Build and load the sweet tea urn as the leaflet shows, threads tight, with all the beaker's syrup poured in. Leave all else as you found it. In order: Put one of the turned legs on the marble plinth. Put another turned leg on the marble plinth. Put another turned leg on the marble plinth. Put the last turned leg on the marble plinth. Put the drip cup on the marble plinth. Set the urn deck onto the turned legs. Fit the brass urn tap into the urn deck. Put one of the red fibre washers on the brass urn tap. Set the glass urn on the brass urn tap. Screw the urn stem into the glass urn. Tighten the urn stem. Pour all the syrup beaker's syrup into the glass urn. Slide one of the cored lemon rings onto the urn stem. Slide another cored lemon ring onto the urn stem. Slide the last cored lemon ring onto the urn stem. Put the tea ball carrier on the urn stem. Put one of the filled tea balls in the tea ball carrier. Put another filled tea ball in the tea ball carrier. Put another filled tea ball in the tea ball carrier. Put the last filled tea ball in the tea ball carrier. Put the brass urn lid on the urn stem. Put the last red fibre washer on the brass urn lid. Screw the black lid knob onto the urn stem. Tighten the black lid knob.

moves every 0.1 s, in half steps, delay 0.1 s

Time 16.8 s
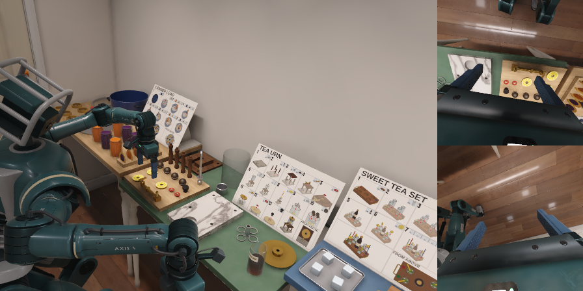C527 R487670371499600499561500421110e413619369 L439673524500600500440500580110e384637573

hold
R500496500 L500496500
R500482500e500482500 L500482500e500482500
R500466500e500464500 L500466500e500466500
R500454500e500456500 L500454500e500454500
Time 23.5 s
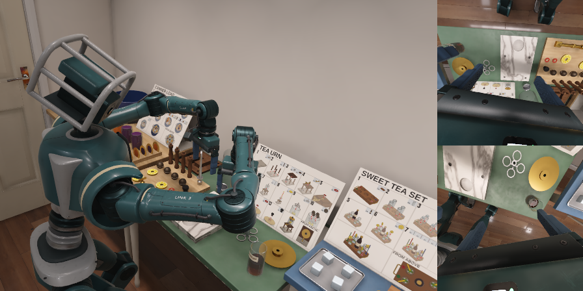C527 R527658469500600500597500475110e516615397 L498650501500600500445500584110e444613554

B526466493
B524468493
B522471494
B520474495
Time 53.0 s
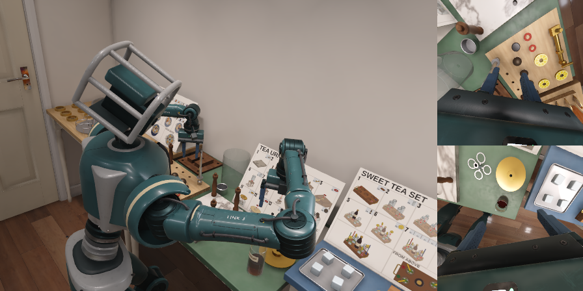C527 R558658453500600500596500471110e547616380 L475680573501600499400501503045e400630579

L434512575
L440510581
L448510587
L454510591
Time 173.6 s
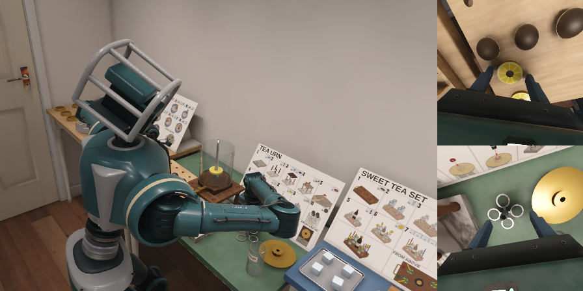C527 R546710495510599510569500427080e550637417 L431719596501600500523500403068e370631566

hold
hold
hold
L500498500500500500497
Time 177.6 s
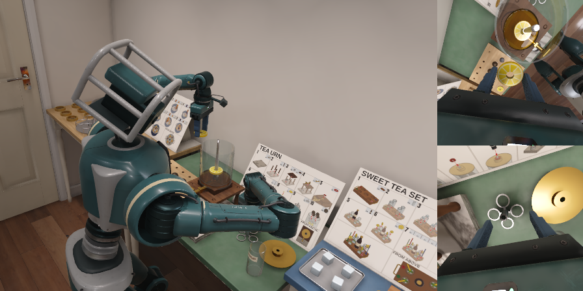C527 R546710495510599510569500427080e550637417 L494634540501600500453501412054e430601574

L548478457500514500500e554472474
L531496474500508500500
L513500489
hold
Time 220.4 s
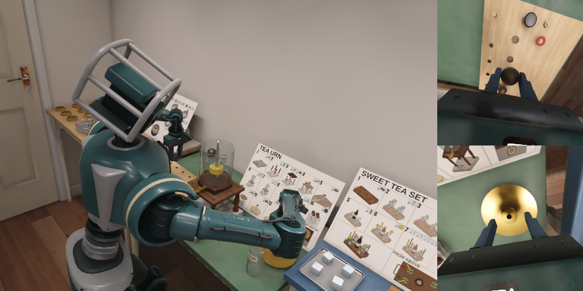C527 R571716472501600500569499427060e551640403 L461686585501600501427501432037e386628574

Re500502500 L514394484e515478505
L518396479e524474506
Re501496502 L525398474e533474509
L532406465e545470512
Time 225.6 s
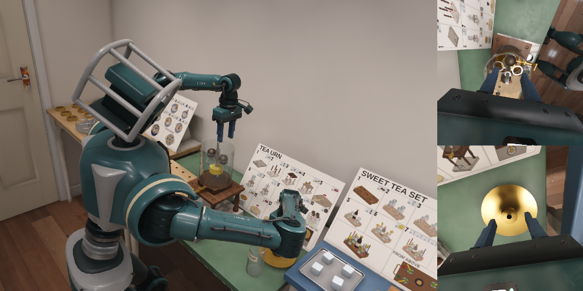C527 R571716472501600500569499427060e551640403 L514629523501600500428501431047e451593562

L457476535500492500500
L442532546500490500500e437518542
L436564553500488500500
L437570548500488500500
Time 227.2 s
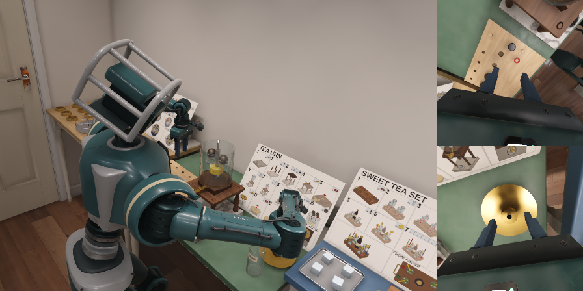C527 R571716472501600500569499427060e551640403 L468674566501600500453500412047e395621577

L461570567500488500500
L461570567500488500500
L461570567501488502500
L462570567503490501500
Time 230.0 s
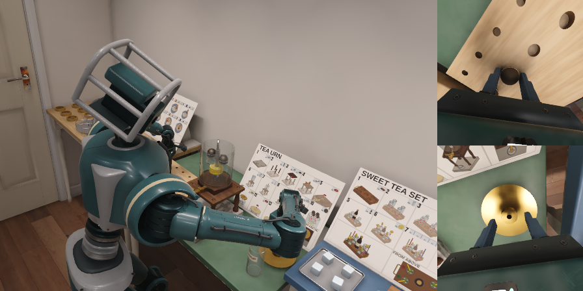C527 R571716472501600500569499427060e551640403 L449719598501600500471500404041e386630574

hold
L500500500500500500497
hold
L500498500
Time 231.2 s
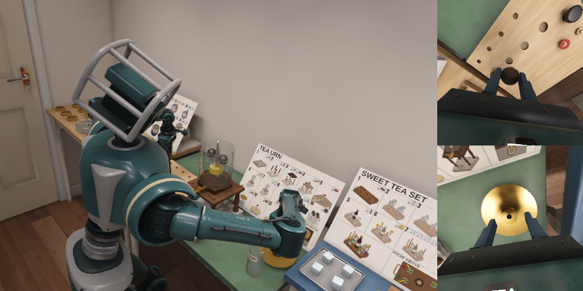C527 R571716472501600500569499427060e551640403 L450694597501600501471501404037e380629571

L513392483499480503500
L517394477499476503500
L524398468498474501500
L530402459500472500500
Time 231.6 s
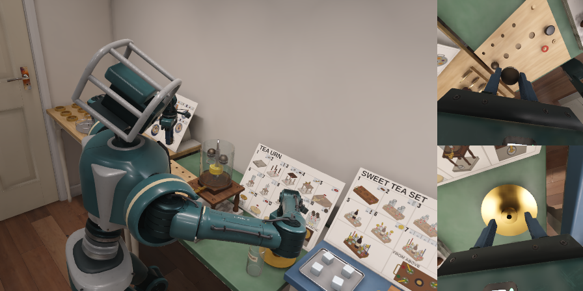C527 R571716472501600500569499427060e551640403 L454668592501600500488500401037e381627572

Re502500499 L540416445500470500500e538470516
L548430434500472500500
L556440425500470500500
L559454417498470501500
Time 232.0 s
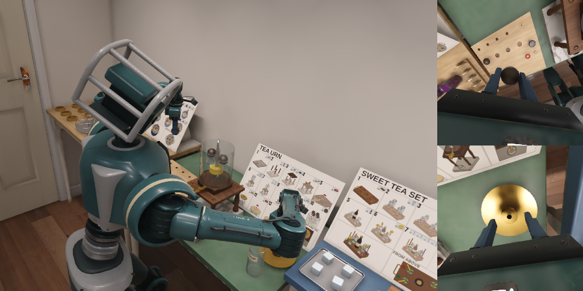C527 R571716472501600500569499427060e551640403 L462654580501600501507501400037e388622575

L561460416498472501500
L561460416498472501500
L561460416500472500500
L561460416500472500500e577446495
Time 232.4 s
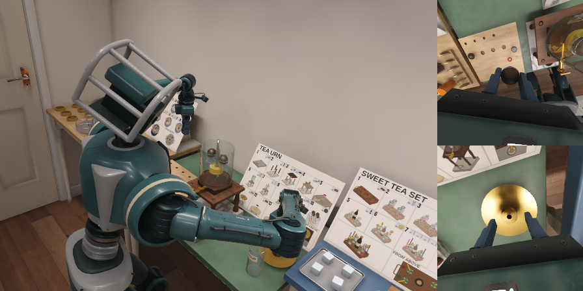C527 R571716472501600500569499427060e551640403 L475645562500600501528500404037e402613578

L561460416499472498500e579444488
L561460416499470498500e579446482
L561462416498472501500e582448474
L563464415498472501500
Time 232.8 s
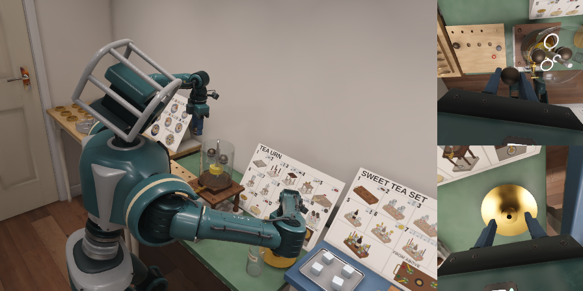C527 R571716472501600500569499427060e551640403 L488636544500600501547501412037e419602576

L561474416499472498500
L557488418499472498500
L542514440499478498500
L526534465500484500500
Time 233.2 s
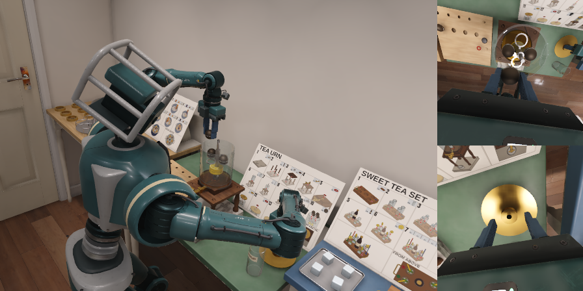C527 R571716472501600500569499427060e551640403 L501633525500600501565500424037e440592567

L510528488500490500500
L503510497
hold
hold
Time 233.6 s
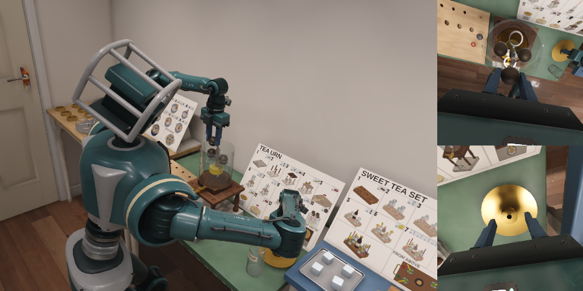C527 R571716472501600500569499427060e551640403 L503637524500600501569500427037e442593566

L497522499497502499500
L496542495
L497540497
L499528498
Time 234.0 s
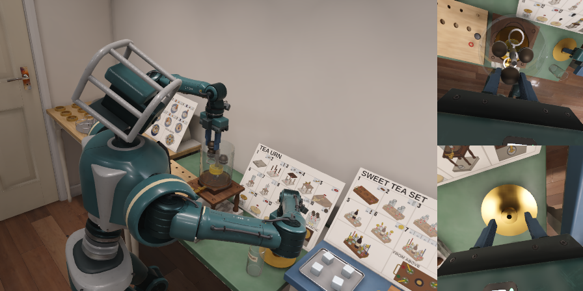C527 R571716472501600500569499427060e551640403 L502643523501600500568499427037e441595568

L500530500
L500534500e501508504
L500536500e501506504
L500534500
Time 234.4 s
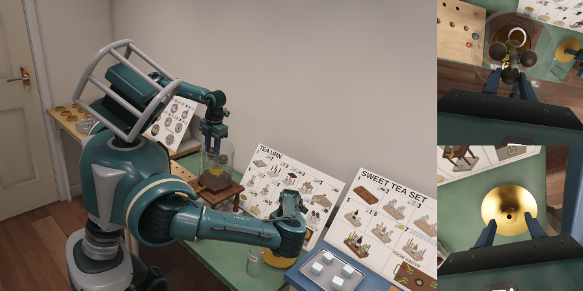C527 R571716472501600500569499427060e551640403 L502649523501600500568499427037e442597568

L498532501
L500526500
L500516500
hold
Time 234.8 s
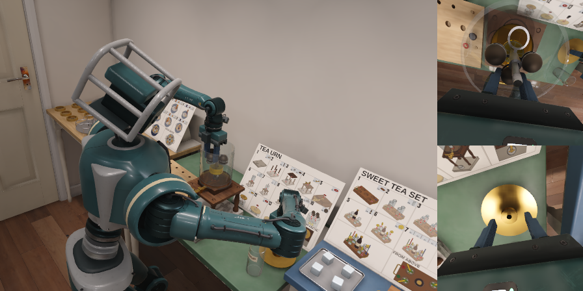C527 R571716472501600500569499427060e551640403 L502655523501600500568499427037e442599570

hold
hold
L500500500500500500510
hold
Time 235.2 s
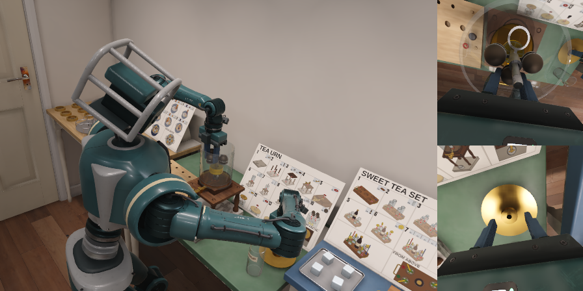C527 R571716472501600500569499427060e551640403 L502655523501600500568499427041e442600570

hold
hold
L500488500
L500468500
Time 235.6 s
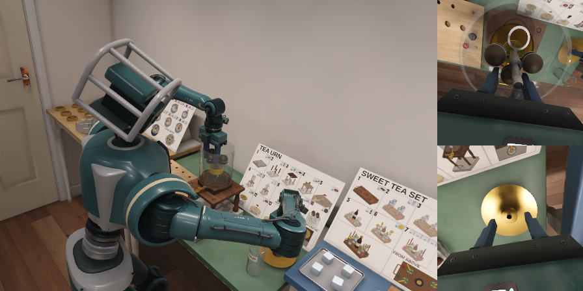C527 R571716472501600500569499427060e551640403 L502655523501600500568499427047e442599569

L500444500
L500426500
L499412503
L495402508
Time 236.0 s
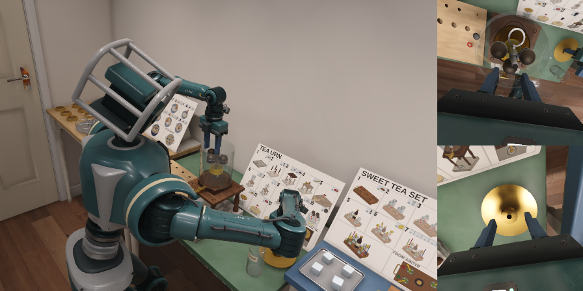C527 R571716472501600500569499427060e551640403 L502640523501600500568499427047e441594567

L481414524
L465442549
L451488569e437514525
L446532575e427534533
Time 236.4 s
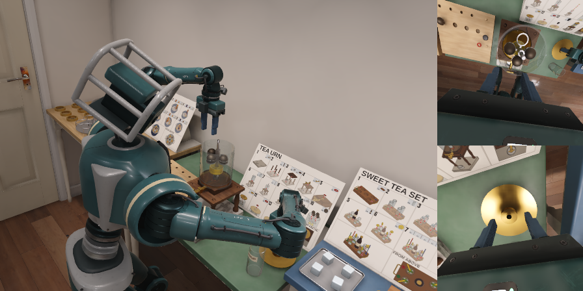C527 R571716472501600500569499427060e551640403 L497627530501600500568499427047e436591568

L447562572501500502500e428548535
L451572569
L450572567
L450572567
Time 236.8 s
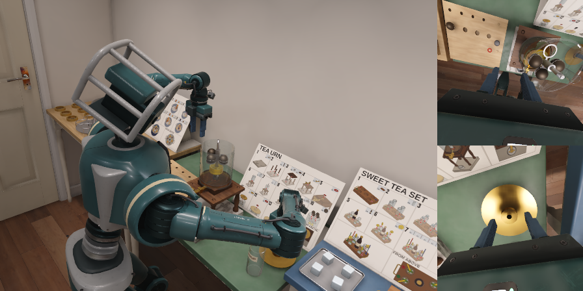C527 R571716472501600500569499427060e551640403 L484642548501600500568499427047e416604576

R500500500 L450572567
L451572569
L451572569
L450572567
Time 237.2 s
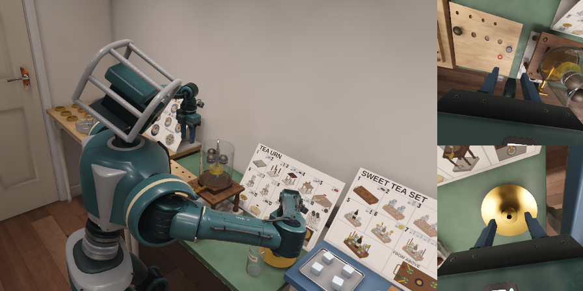C527 R571716472501600500569499427060e551640403 L473657563501600500568499427047e401616578

L450572567
L450572567
L451572569
L451572569
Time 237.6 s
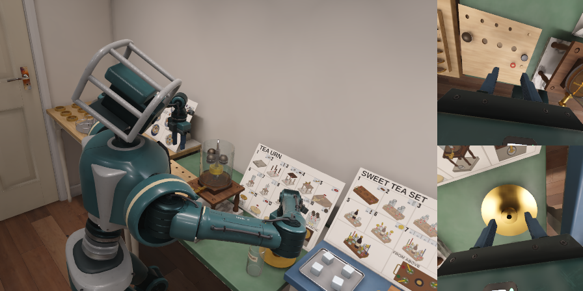C527 R571716472501600500569499427060e551640403 L464671575500600500568499427047e390623576

L450572567
L450572567
L451570569
L452570568
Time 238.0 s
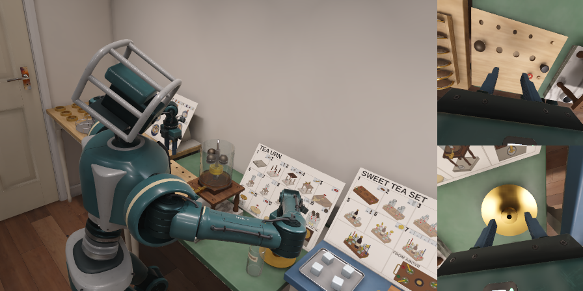C527 R571716472501600500569499427060e551640403 L452689592500600499568499427047e379629571

L452570566
L450572567
L456562561
L464550547
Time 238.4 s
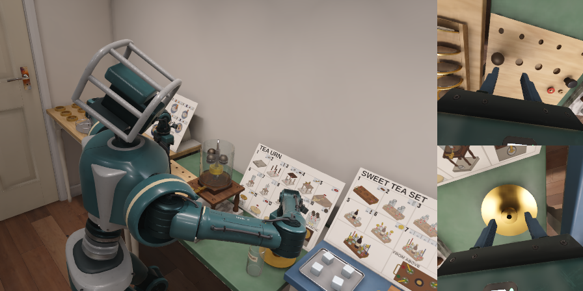C527 R571716472501600500569499427060e551640403 L443702605500600499568499427047e378630570

L479532529
L490514514
hold
hold
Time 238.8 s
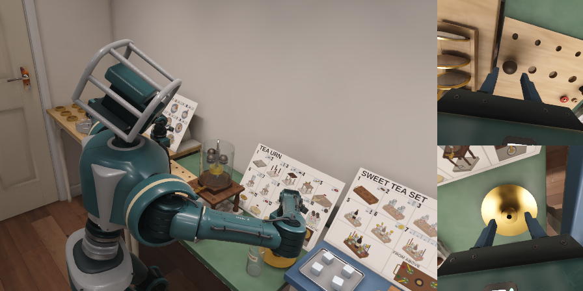C527 R571716472501600500569499427060e551640403 L439708610501600500568499427047e378630571

hold
hold
L500526500500500500503
L500550500
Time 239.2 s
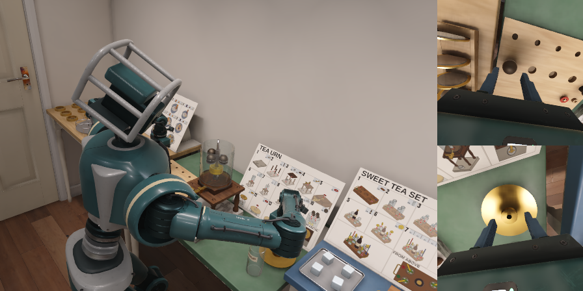C527 R571716472501600500569499427060e551640403 L439710610501600500568500427049e379630571

L499554498
L499542498502498499500
L500522500
L500508500500500500500
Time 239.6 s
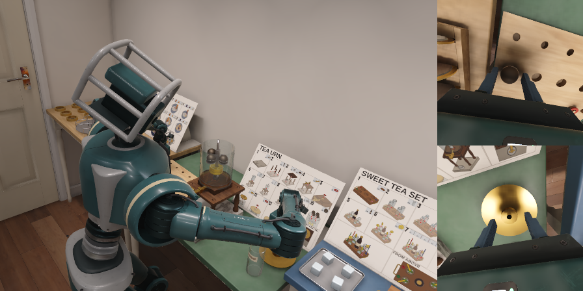C527 R571716472501600500569499427060e551640403 L439719610501600501569500427050e382631573

hold
hold
L498500501500500500497
hold
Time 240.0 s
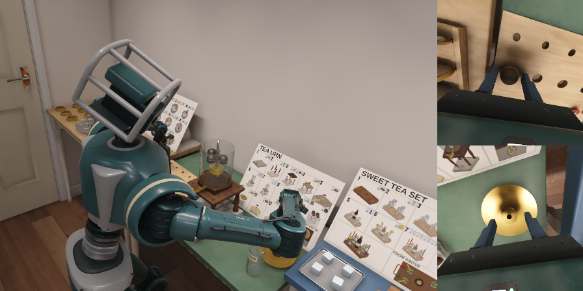C527 R571716472501600500569499427060e551640403 L439719610501600500568500427047e382631573

L500500500500500500497
hold
L500500500500500500497
hold
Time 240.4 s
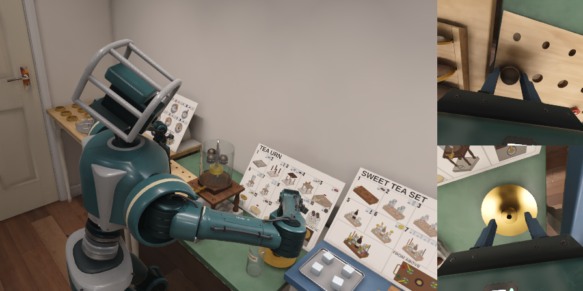C527 R571716472501600500569499427060e551640403 L439719610501600500568500427041e382631573

L500500500500500500497
hold
L500500500500500500497
hold
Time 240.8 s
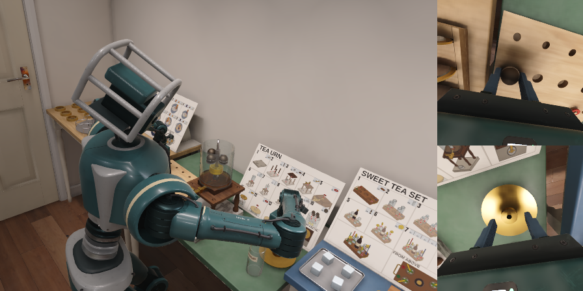C527 R571716472501600500569499427060e551640403 L439719610501600500568500427037e382631573

L500496500500500500497
L500484500
L504472499
L519462489
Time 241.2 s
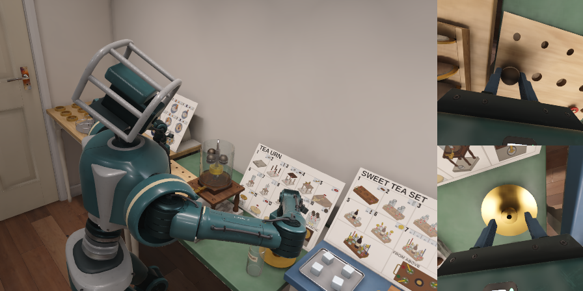C527 R571716472501600500569499427060e551640403 L439717610501600500569500427037e381630572

L536456476
L552446466
L562436460
L565432457
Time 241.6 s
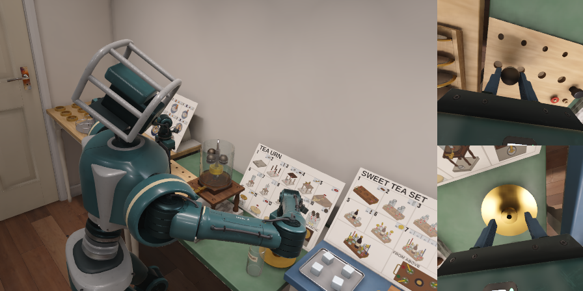C527 R571716472501600500569499427060e551640403 L449704603501600501568500427037e382629573

L565430455
L565432455
L565432457
L565432457e547476513
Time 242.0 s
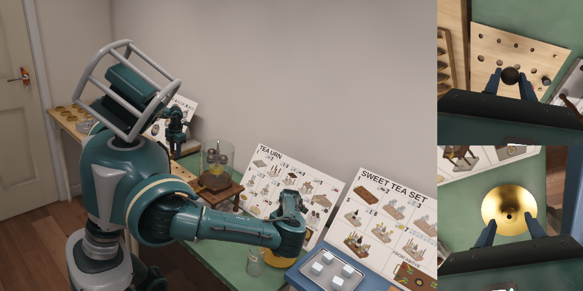C527 R571716472501600500569499427060e551640403 L461691595501600501568500427037e387628575

L565430455
L563430452
L561432450
L558430449
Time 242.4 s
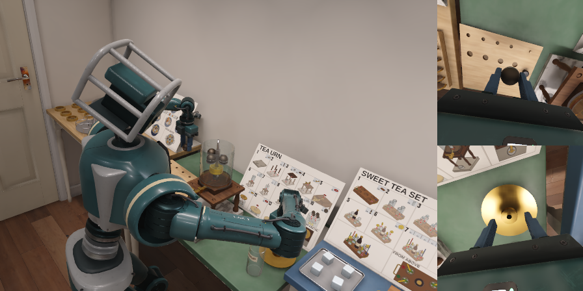C527 R571716472501600500569499427060e551640403 L476674584500600500568500427037e401622579

L558430449
L557432445
L554430444
L551430441
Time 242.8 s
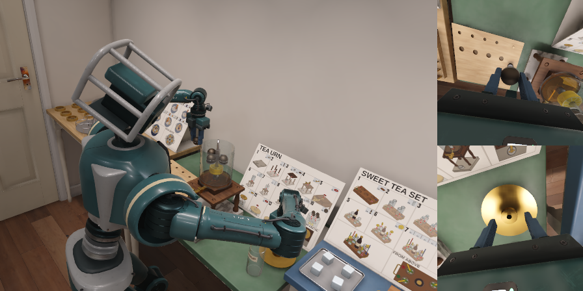C527 R571716472501600500569499427060e551640403 L487661573500600500568500427037e411617579

L550430439e560456489
L548432438
L545430437
L545432437
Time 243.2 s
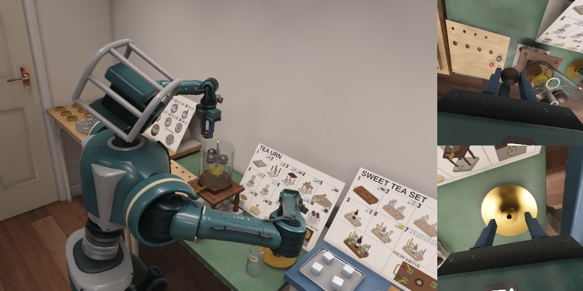C527 R571716472501600500569499427060e551640403 L497646560500600500568500427037e424608577

L547432436
L546434434
L548442432
L548472432
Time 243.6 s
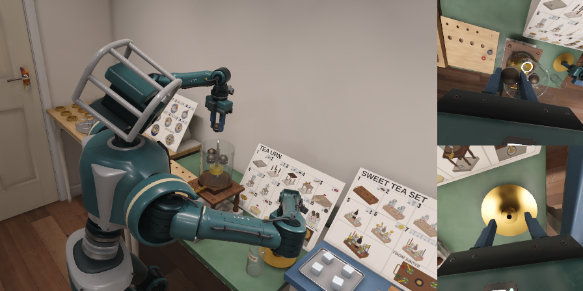C527 R571716472501600500569499427060e551640403 L509630544500600500568500427037e441598569

L543506438e547484470
L528534460
L514544484
L503532497499500498500
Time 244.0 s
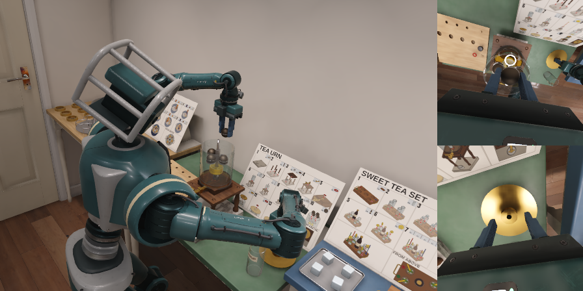C527 R571716472501600500569499427060e551640403 L515635535500600500568500427037e448597565

hold
hold
hold
L498524501
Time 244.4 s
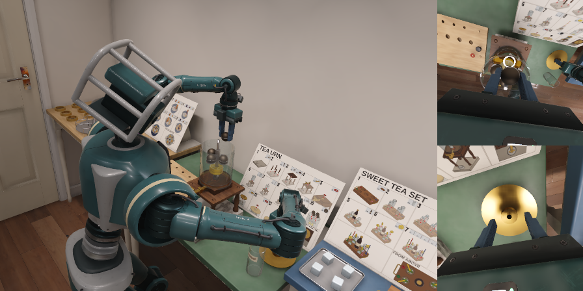C527 R571716472501600500569499427060e551640403 L515636535501600500568500427037e448598566

L496544499
L496542499
L497530499
L500528500
